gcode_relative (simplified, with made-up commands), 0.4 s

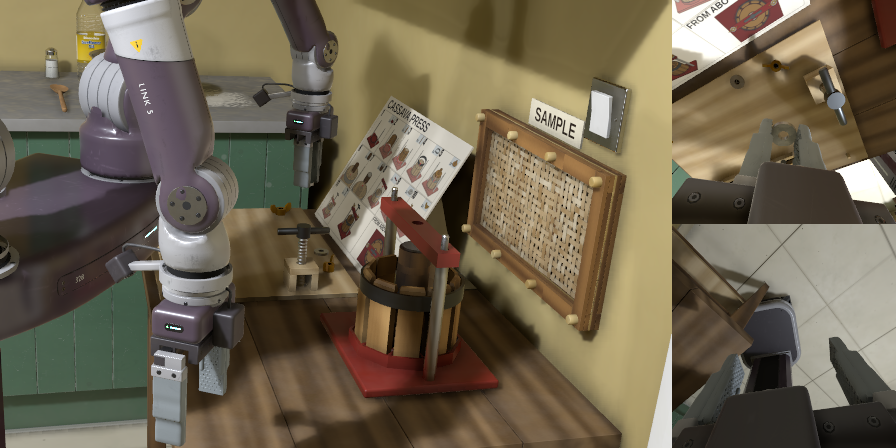R 311 -158 143, 0 0 -100, 0 -100 0, 94. L 212 550 183, 0 0 -100, -13 -99 0, 26. Base. Camera 630 -905 624, -23 92 -33, 96 26 7

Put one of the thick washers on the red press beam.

T2 G91 G1 X42.9 Y-32.1 Z18.9 A0.1 B0.2 C-7.4 S0.0
